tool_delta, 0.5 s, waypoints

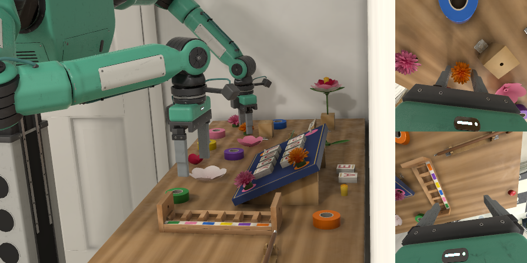R -36 380 1243, -1 100 -1, -34 -1 -94, 110. L 121 557 2146, 0 100 0, 29 0 -96, 50. Base. Camera 578, -2 25 97, 100 8 0

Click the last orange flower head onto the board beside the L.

R500500500500500500500 L497510446499502502499 B500500500
